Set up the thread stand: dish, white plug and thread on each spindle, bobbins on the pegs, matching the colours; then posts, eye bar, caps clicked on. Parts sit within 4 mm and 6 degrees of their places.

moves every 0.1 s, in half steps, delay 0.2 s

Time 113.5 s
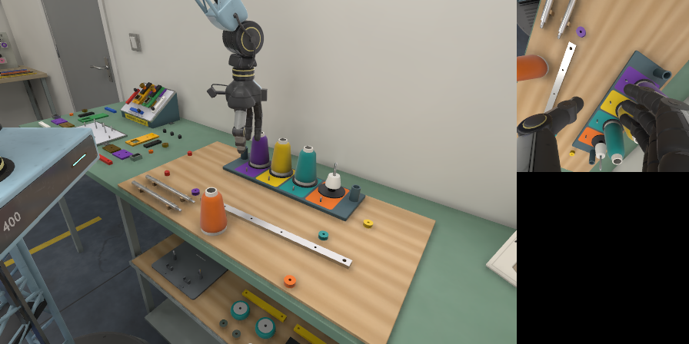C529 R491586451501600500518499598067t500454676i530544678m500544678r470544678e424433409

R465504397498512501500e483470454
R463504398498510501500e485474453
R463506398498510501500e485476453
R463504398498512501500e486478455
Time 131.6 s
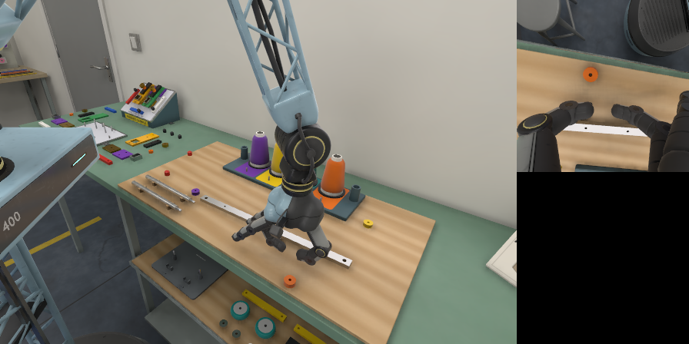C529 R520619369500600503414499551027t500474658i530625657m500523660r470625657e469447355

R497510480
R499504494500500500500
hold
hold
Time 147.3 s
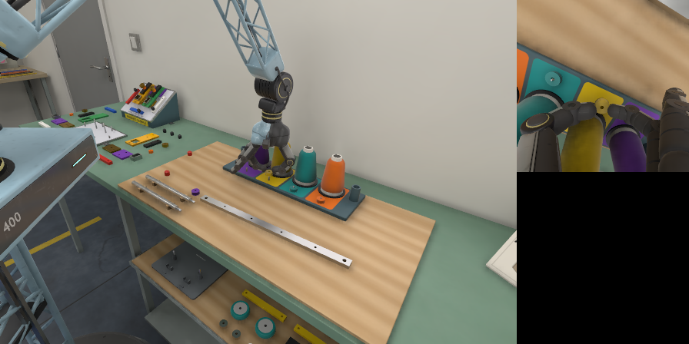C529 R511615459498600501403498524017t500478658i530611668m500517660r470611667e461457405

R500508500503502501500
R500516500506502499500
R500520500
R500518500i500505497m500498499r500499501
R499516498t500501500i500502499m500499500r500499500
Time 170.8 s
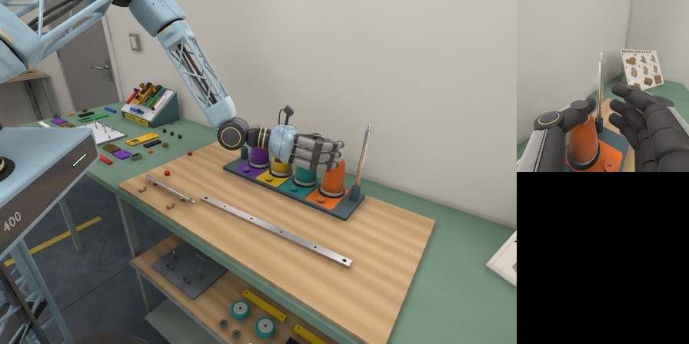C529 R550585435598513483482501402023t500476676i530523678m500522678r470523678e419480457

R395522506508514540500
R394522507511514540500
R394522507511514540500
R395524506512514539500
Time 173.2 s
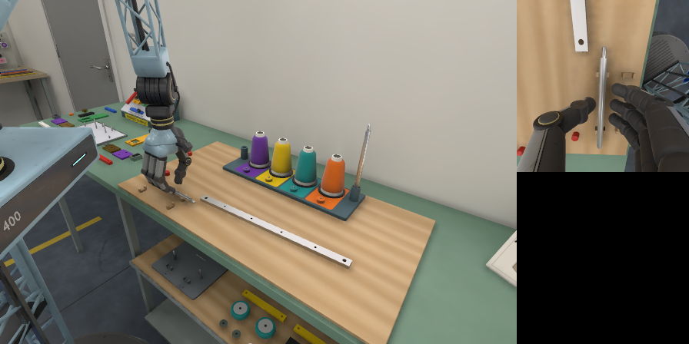C529 R437615441500600500438500421023t500476676i530523678m500522678r470523678e431435408

R498530501t500501500i500499500m500499500r500498500
R498534501501500502500t500505500i500495500m500495500r500495500
R498526501r500495500
R502514499t500505500i500495500m500495500r500495500
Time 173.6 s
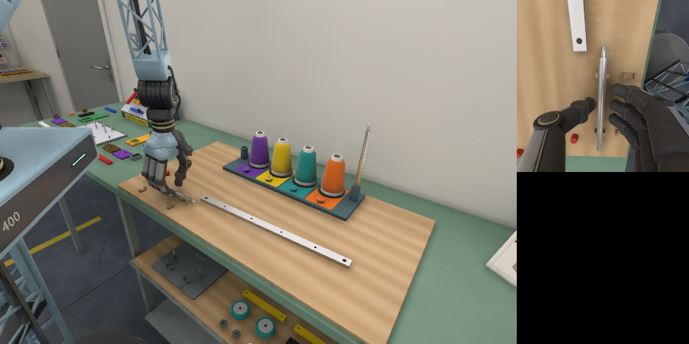C529 R437618441499600501438500421023t500476676i530523678m500522678r470522678e433438410

R502504499t500502500i500499500m500499500r500498500
Rt500508497i500496499m500496499r500496499
Rt500512495i500495498m500495498r500494498
R499500498t500518492i500492497m500492497r500491496
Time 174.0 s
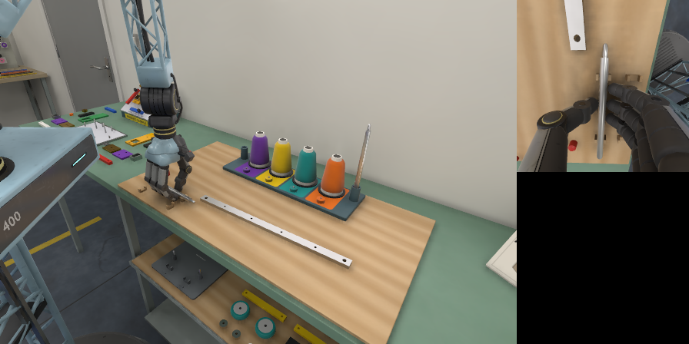C529 R437622441499600501438500421014t500480676i530517678m500517678r470517678e434440414

Rt500520490i500491496m500491496r500490495
Rt500521490i500490496m500489496r500489495
Rr500489496
Rt500520491
hold
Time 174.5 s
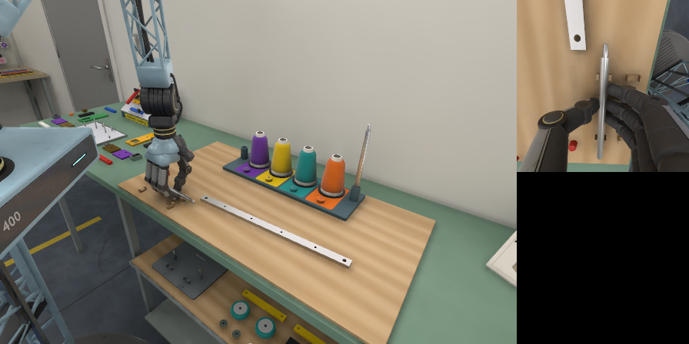C529 R437622442499600501438500421008t500483674i530515677m500515677r470515677e434440414

R499496498
R503474505496498498500
R510450513493494493500
R522430531486488481500e438460484
R534426547479482470500e425470504
R543432563476478461500e433484520
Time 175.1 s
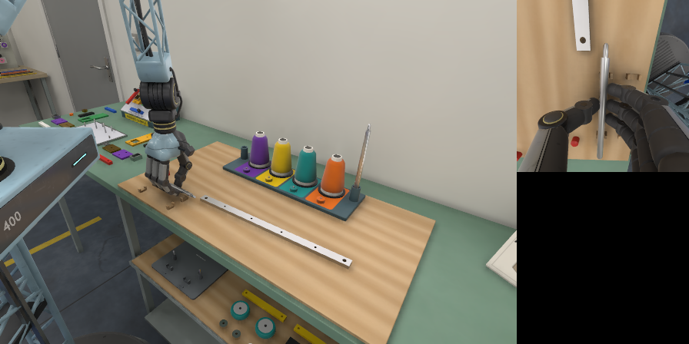C529 R438617443501600499440499420008t500483674i530515677m500515677r470515677e431437411

R549442564476476458500e440500537
R551450563477476455500e439510549
R549454564479476454500e437516558
R550458566481474450500
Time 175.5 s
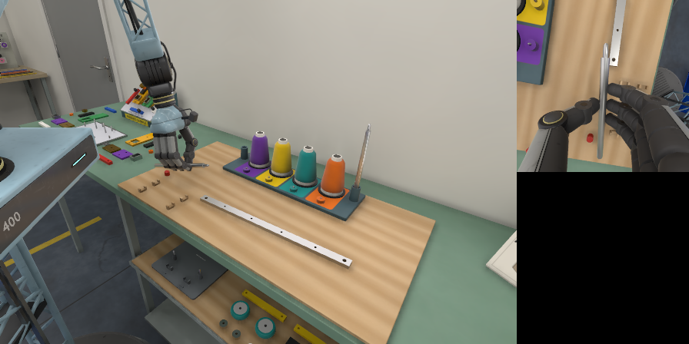C529 R447603453525596485452499412008t500483674i530515677m500515677r470515677e418433414

R553458566482472448500
R555458570485472446500
R556458571487472445500
R556460569490470442500
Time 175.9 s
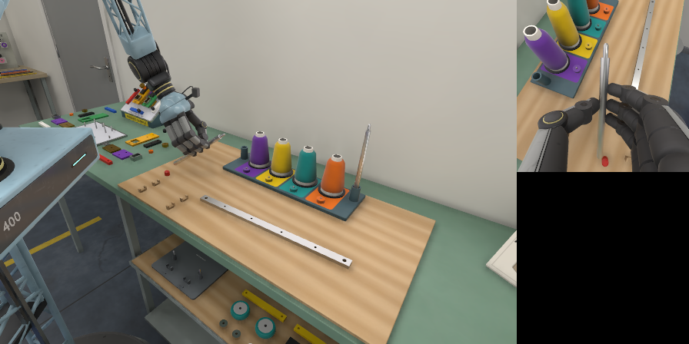C529 R458594465557580480468499405008t500483674i530515677m500515677r470515677e406437425

R558460568492470441500
R558460568494470440500
R558462568497472441500
R556468564500472443500
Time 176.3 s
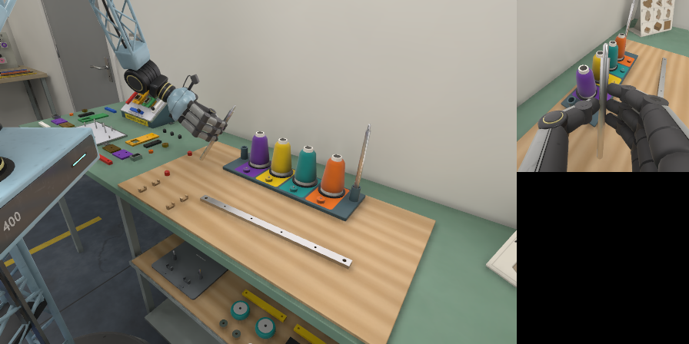C529 R470585480585551489487500401008t500483674i530515677m500515677r470515677e396446438

R554472561503472449500
R544482548504476457500
R530494533504484469500
R515504517503490482500
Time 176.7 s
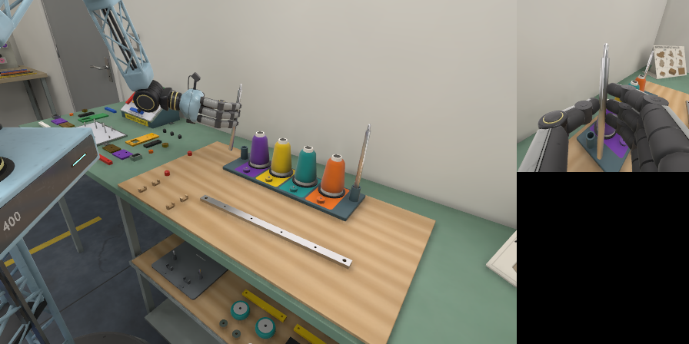C529 R482577493599516506506500400008t500483674i530515677m500515677r470515677e390459451

R506504506
hold
hold
hold
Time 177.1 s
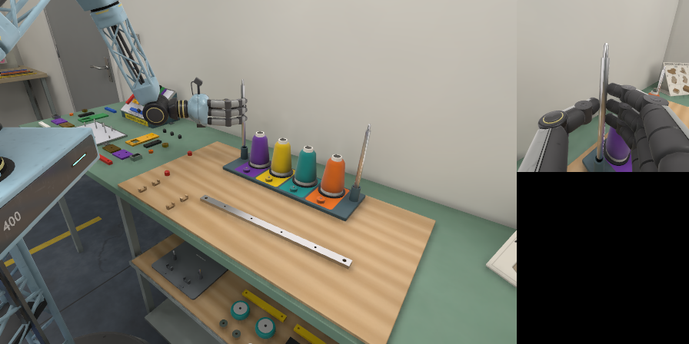C529 R487576498599501514514501401008t500483674i530515677m500515677r470515677e389468457

hold
hold
R502500499
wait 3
R501510502499500498500
R502522503
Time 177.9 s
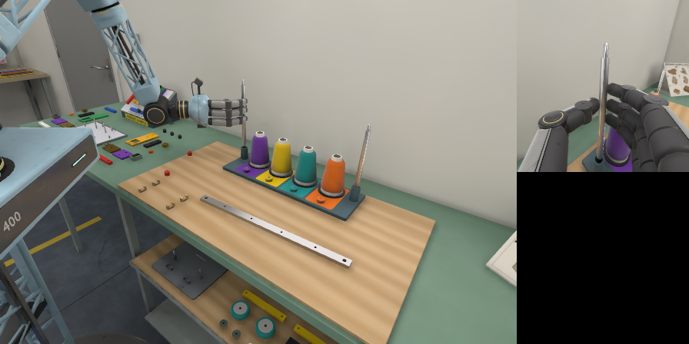C529 R487576498599501514514501401008t500483674i530515677m500515677r470515677e389468457

R502528503
R500528500
R501534497
R500540500
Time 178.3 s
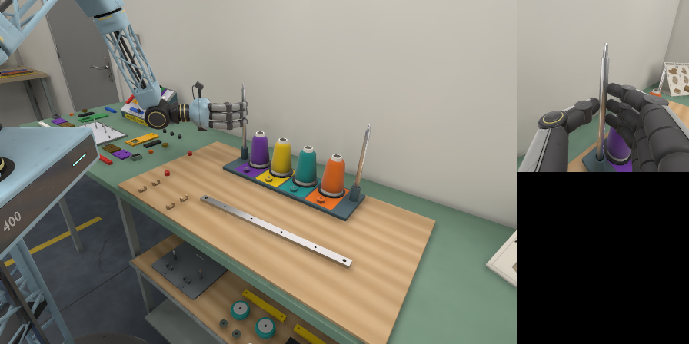C529 R487580499599500514514500401008t500483674i530515677m500515677r470515677e389472459

R500538500
R500528500498500501500t500515494i500493498m500492497r500491497
R502514499t500505498i500498499m500497499r500497499
Rt500499500i500501500m500501500r500501500
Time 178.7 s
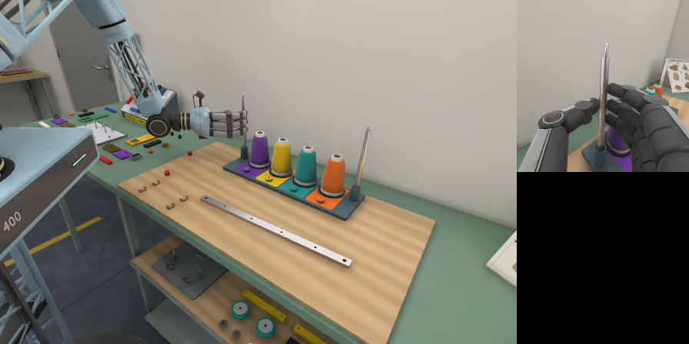C529 R487587499599500514514500401008t500483674i530515677m500515677r470515677e390478463

R499500498
Rm500501500r500501500
Rt500499500i500501500r500501500
R500500500t500497500i500503500m500503500r500503500
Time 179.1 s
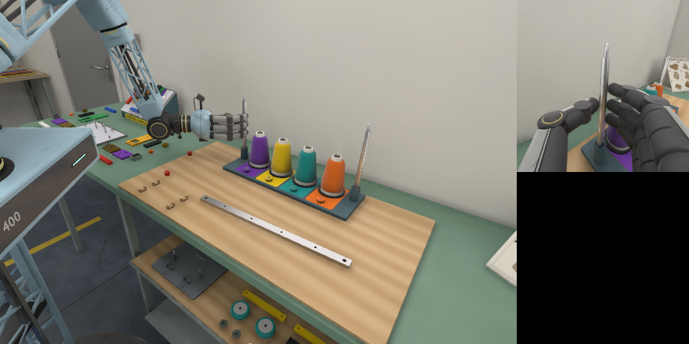C529 R487589499599501514514499401012t500482675i530517677m500516677r470516678e390479463

Rt500493500i500507500m500507500r500507500
Rt500493500
Rr500505500
Rt500497501
Ri500501501
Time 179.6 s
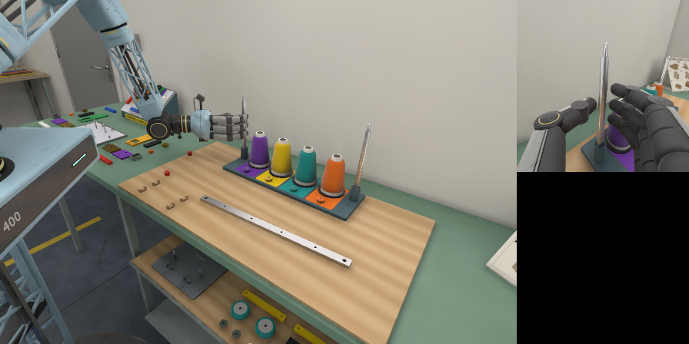C529 R487589499599501514514499401023t500476675i530522677m500522678r470522678e390480463

hold
Rm500501500
hold
hold
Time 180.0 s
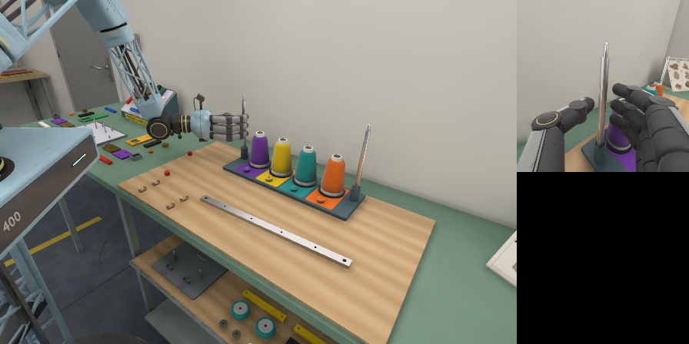C529 R487589499599501514514499401027t500473676i530524678m500524678r470524678e390479463

hold
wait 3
R485492498
R469484496
R457476491
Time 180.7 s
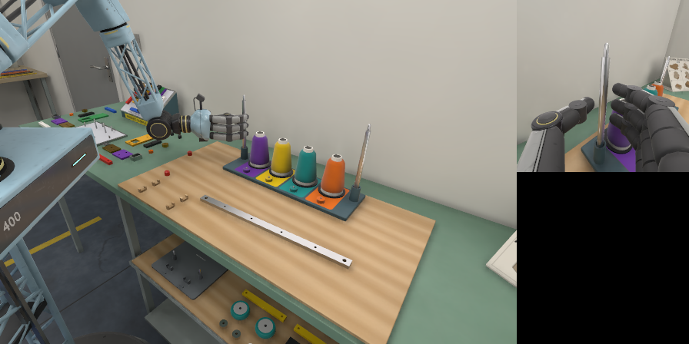C529 R487589499599501514514499401028t500473676i530524678m500524678r470524678e390479463

R457474491
R464478494
R472484496
R486492497
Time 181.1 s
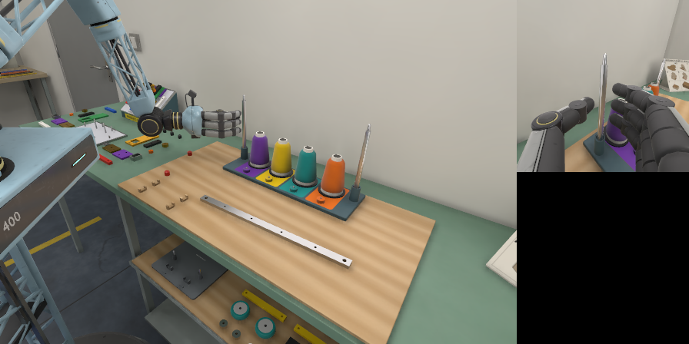C529 R480585497599501514514499401028t500473676i530524678m500524678r470524678e386475461

hold
hold
hold
Rt500497502i500505501m500503502r500506502
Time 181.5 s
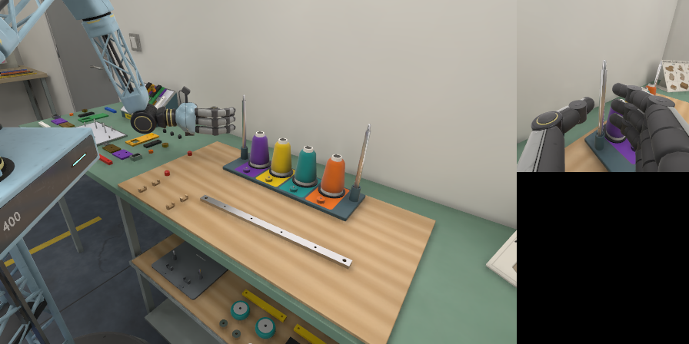C529 R476583497599501514514499401028t500473676i530524678m500524678r470524678e383473460

Rt500481506i500523504m500519505r500526505
Rt500458506i500556502m500542505r500560501
Rt500444499i500578488m500551500r500585482
Rt500455496i500567480m500546495r500563481
Ri500538482
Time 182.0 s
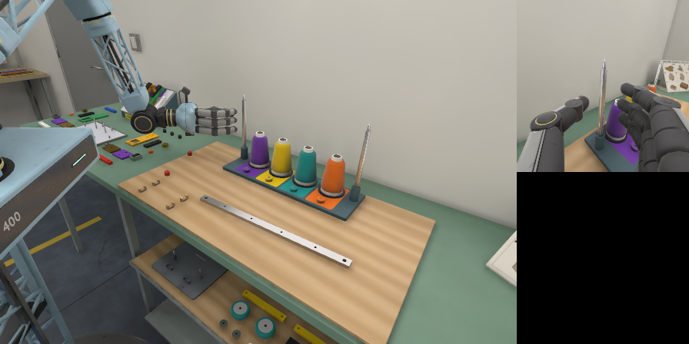C529 R476583497599501514514499401065t500456682i530550683m500544683r470552684e383473460

Rt500484495i500516489r500516489
Ri500512490r500512491
Rt500495498
R500484500t500502499m500497500
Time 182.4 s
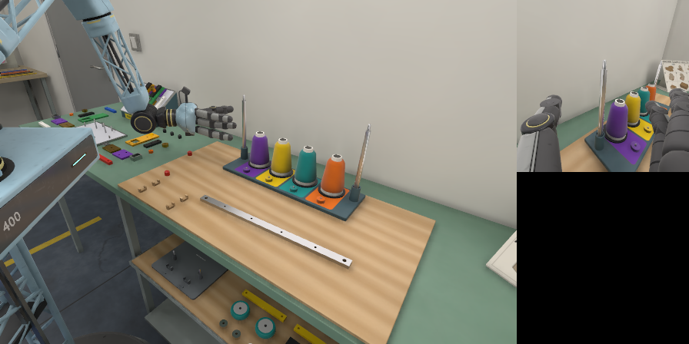C529 R476583497599501514514499401153t500412678i530615664m500589679r470617664e383473460

R500458500t500506500m500494500
R503428493501502502500t500509499m500491499
R505406485500504507500t500510499m500490499
R508404471499506514500t500509499m500490499e501396422
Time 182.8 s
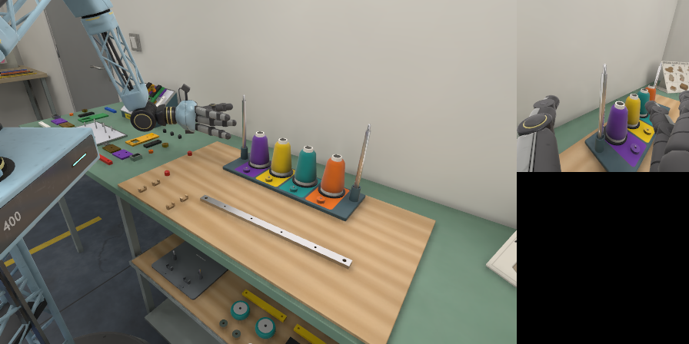C529 R476580497599501514514499401152t500411677i530624657m500586679r470623659e383470458

R514418454499510522500t500508500m500490500e505396412
R520438441498514527500t500507500m500490500
R528466424497518537500t500507500m500490500
R535494408498522546500t500507500m500489500
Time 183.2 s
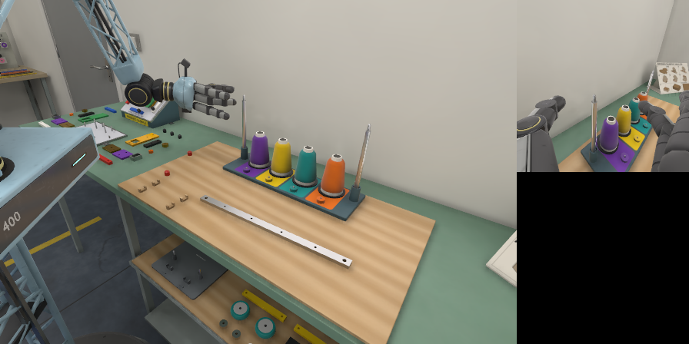C529 R478562491599510510510500400127t500423676i530624657m500573678r470623659e383450444

R536518402502524548500t500507499m500489500
R534534406503524547500t500508499m500489500
R532542407503522547500t500508500m500489500
R534544406506522548500t500508500m500489498
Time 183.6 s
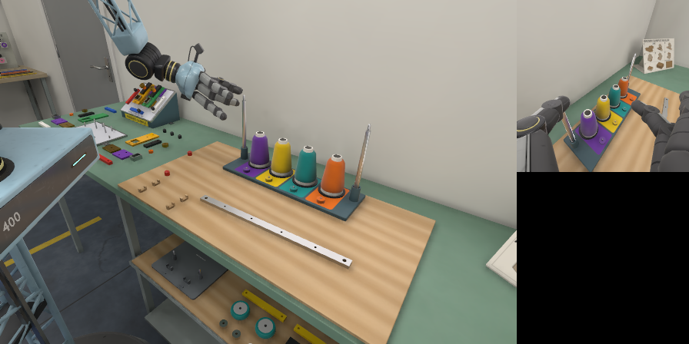C529 R484560474592538496496500400106t500431676i530624657m500560678r470623659e391434425

R536544405508522547500t500509500m500488493
R535544408509520546500t500510500m500489488
R531540417509518541500t500510500m500490485
R528536427509516537500t500509499m500491489
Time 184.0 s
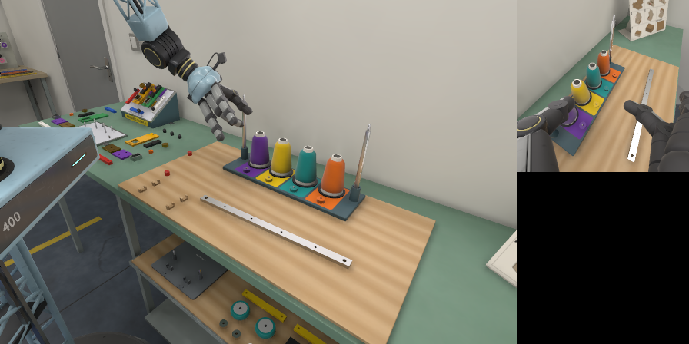C529 R490570454574566485480501402082t500440676i530624657m500545675r470623659e402428413

R524532436508516532500t500509495m500496495
R523530441508514528500t500510490m500496499
R520526445509512525500t500511486m500496500
R520526448510512524500t500511487
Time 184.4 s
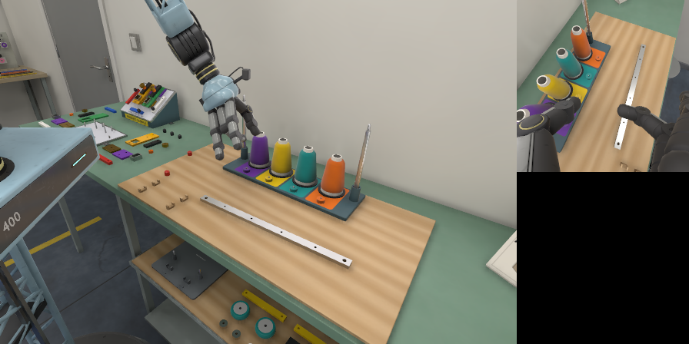C529 R495578439553583483468500405059t500451674i530624657m500533660r470623659e413425403

R517522455508510521500t500510491
R514520466507508515500t500503501i500499501m500494498r500501499
R509514476505504511500t500495504i500501500m500499500r500502498
R506514480504504510500t500497499m500501500
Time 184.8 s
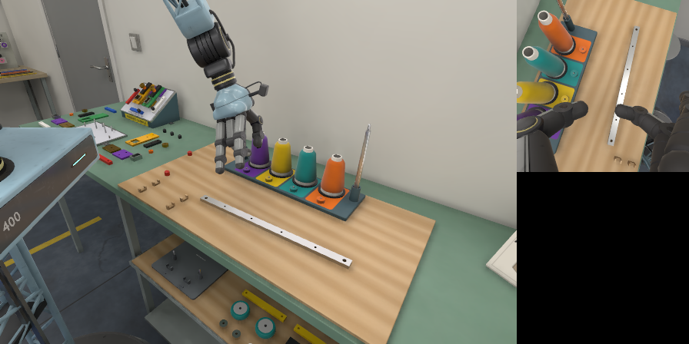C529 R499583428537592484460500408041t500466659i530624657m500529660r470623659e423426395

R508514479504504510500t500502497
R510514478505504509500
R509514476505506509500t500503499e535504469
R507514477505506511500t500502500m500499500e542506458
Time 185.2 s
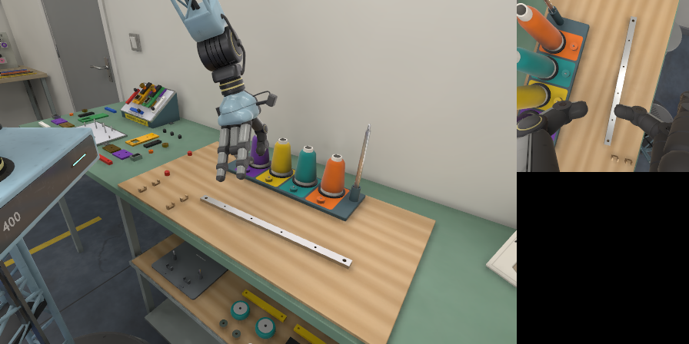C529 R500587423530594486457500410041t500465659i530625657m500528660r470622659e429426391

R507514477505504511500t500502500m500501500r500503497e548508449
R509518476506504510500m500501500e551512445
R509522476506504510500e554514443
R510524475506506510500r500504496e556520442
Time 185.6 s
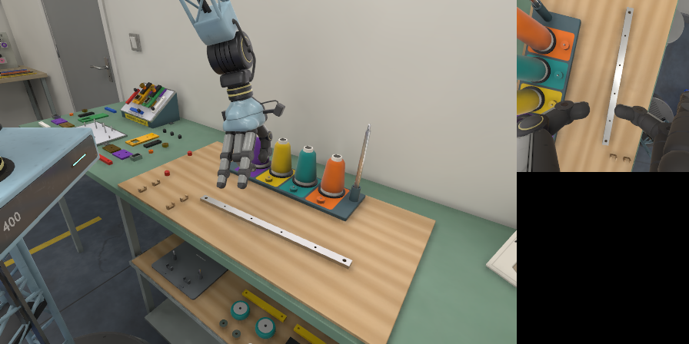C529 R502590419523597488454500411038t500468658i530625657m500529660r470622659e437428383

R509524476506506510500e555520440
R509522476506506510500m500499500e551522438
R509524476506506510500e552526435
R512536469507506512500e562536429
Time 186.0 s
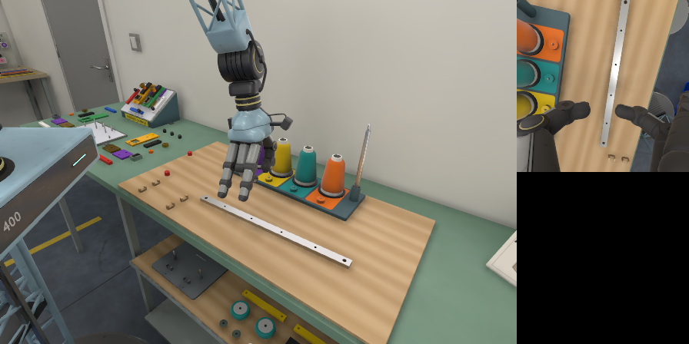C529 R503594414516598491450500413038t500468658i530625657m500530660r470622659e447431372

R515554463509508515500e575552421
R515570460512508516500e585566412
R512582467510506513500e587582413
R508586474508504509500e584588422
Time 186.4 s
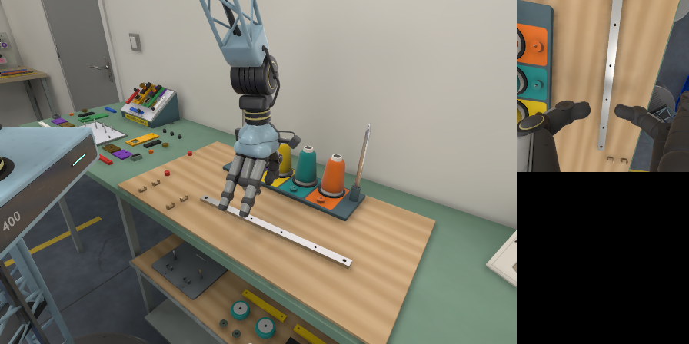C529 R505602408507600496446500416038t500468658i530625657m500529660r470622659e460439357

R503576486503504505500e565576448
R501554494t500502500m500498500r500503498e540550480
R498526501t500502499i500499501m500498499r500502498e516522499
Rt500505498i500497503m500493497r500499501e503504505
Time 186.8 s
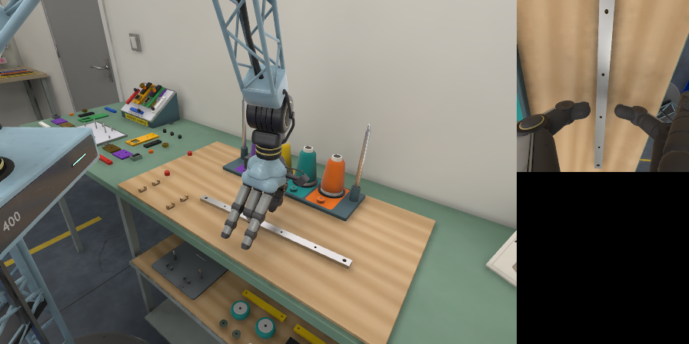C529 R507618403499600501443500418037t500468658i530625657m500529660r470622659e476455342

Rt500500499i500499500m500499500r500501499
Rt500503499i500499501m500495499r500498502
Rt500500501i500502498m500503502r500501499
Rt500500501
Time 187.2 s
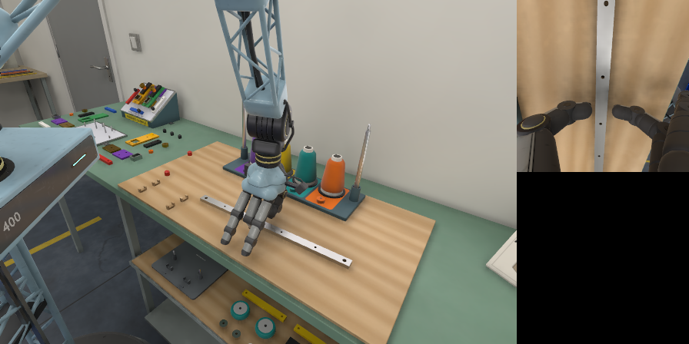C529 R507622403499600501443500418030t500471657i530623659m500524658r470624658e478458342

hold
Ri500503497
hold
hold
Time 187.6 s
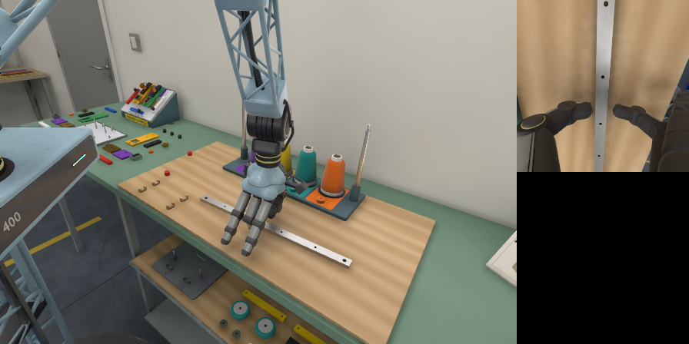C529 R507622403499600501443500418032t500471658i530622660m500527660r470623659e478458342

R500500500
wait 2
R500512500
R500522500501498497500
R501526502
R501518502
R500510500
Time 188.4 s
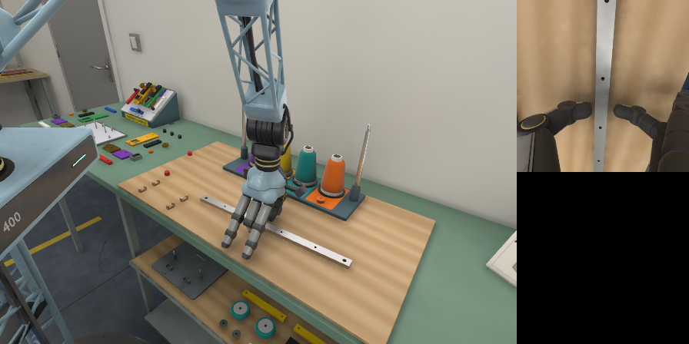C529 R507625403500600501444501417033t500471658i530623659m500527660r470623659e479459343

R500504500
hold
Rt500502500i500502498m500498500
Rt500506500m500495500
Rt500509500m500491500
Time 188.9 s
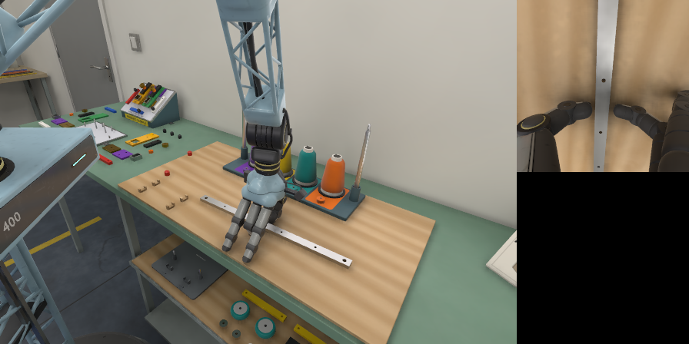C529 R507627403501600501444501417033t500471658i530623659m500527660r470623659e480461345

Rt500510500m500489500
Rt500501499i500502498m500496498r500501499
Rt500504496i500499501m500491494r500498502
Rt500509493i500495504m500483488r500494505
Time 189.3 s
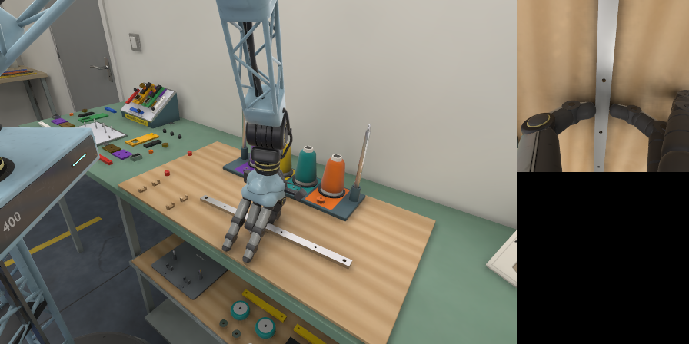C529 R507627403501600501444501417018t500478658i530622660m500519660r470623659e480460345

Rt500510493i500492506m500482489r500492507
Rt500513494i500491507m500481490r500491507
Rr500491507
Rt500513494i500492506m500480490r500491507
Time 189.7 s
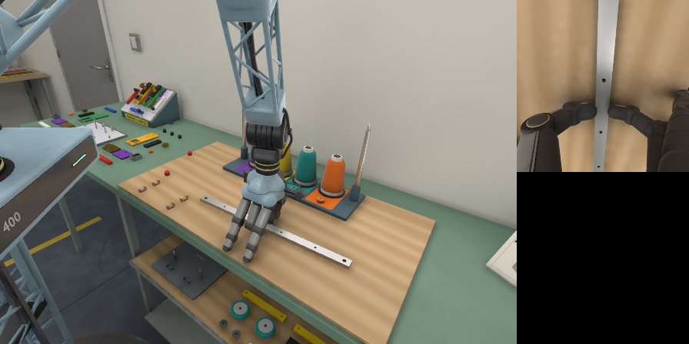C529 R507627403500600500444500417016t500479656i530619662m500517658r470619662e480461345

Rt500514493i500492506m500479489
Rr500492506
Ri500492506
R503500501
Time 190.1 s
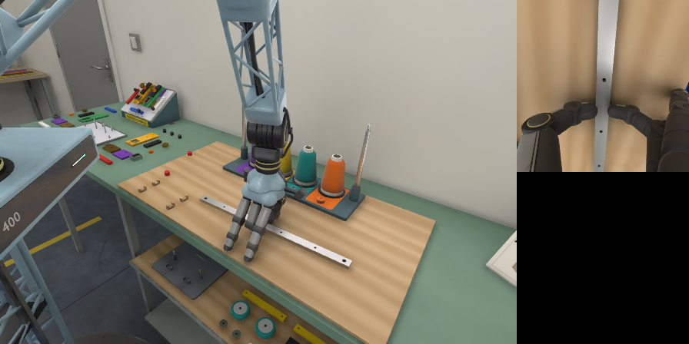C529 R507626403500600499444499417015t500480657i530615665m500518659r470615665e480461345

R503498501
R501494502
R501490502
R501468502
R502442503
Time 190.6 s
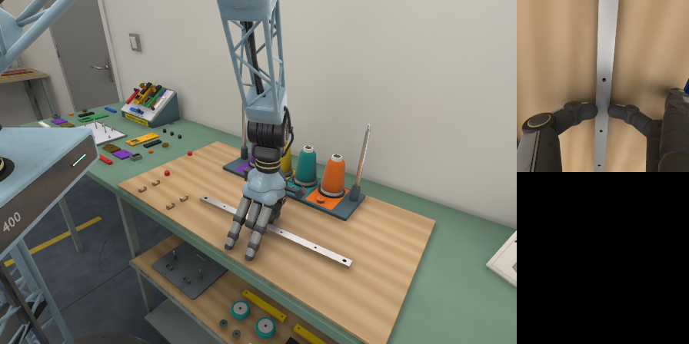C529 R507625403500600499444499417015t500480658i530612668m500517660r470612668e480460344

R504414514e468464452
R507398524t500512493m500480488e468466452
R516396537e474476457
R519400550503502501500m500481489e483486468
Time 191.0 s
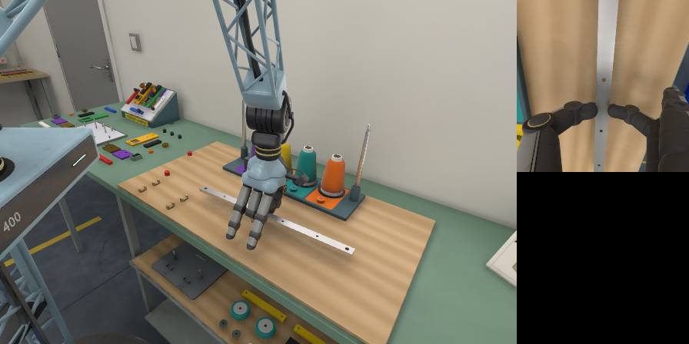C529 R508615404501600501444501417015t500480658i530608670m500517660r470609670e475455340

R522410559e489492490
R527416566502502499500e492490514
R527424578500502500500
R530432583500504500500
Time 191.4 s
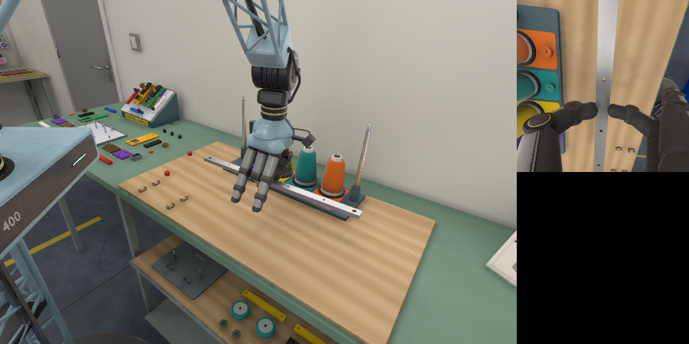C529 R512595413501600501443502418015t500480658i530608670m500517660r470608670e471450334

R532438586
R533442588502502499500
R531442589503502498500
R533442588
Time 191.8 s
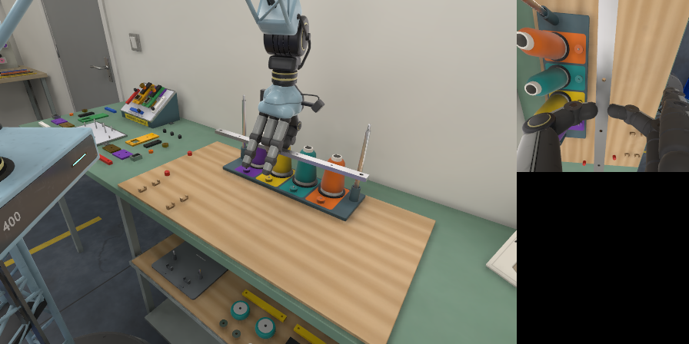C529 R518580430501600501441502419014t500480658i530608670m500517660r470608670e471450341

R533442588502502499500
R532446590502504499500
R532450586
R528456576501502497500
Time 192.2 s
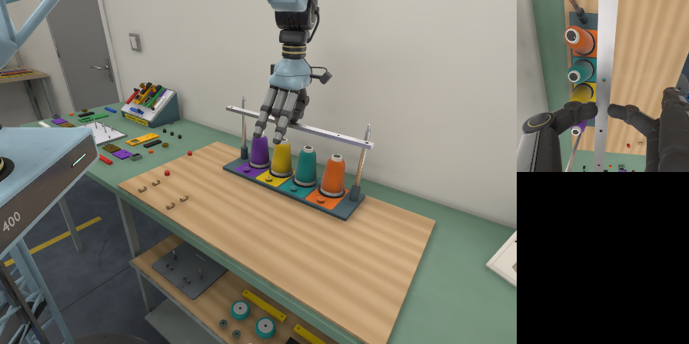C529 R525568448501600502440503420014t500480658i530608670m500517660r470608670e474453352

R520474556
R513490537
R507498515502502499500
R500498504
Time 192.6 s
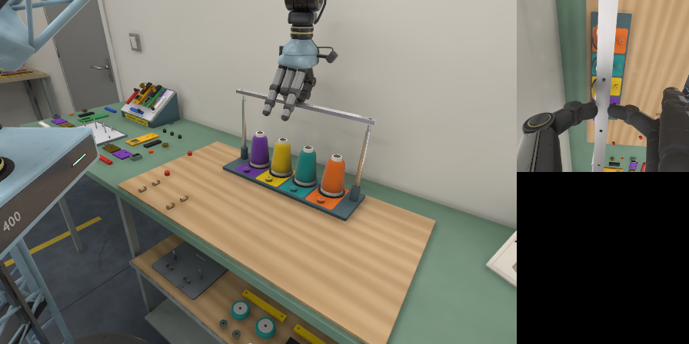C529 R530560464502600502439503421014t500480658i530608670m500517660r470608670e477457364

R499498498502500499500
hold
hold
R500502500502500499500
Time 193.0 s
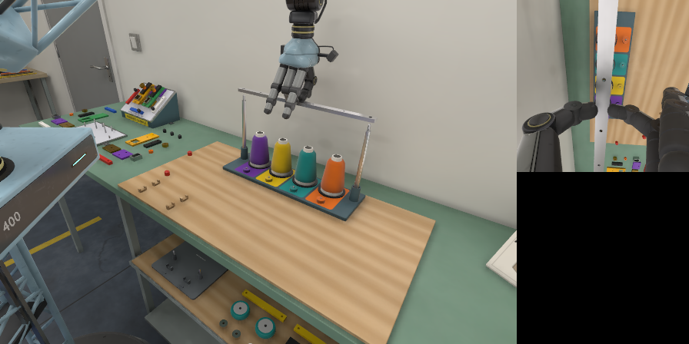C529 R531560466502600503438504421014t500480658i530608670m500517660r470608670e477458366

R500506500502498496500
hold
R500500500502500499500
hold
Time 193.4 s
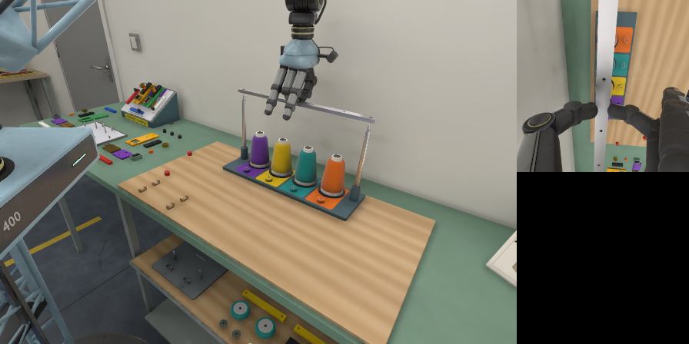C529 R531561466503600504439505421014t500480658i530608670m500517660r470608670e477457365

R500498500
hold
R499504498
R501512497
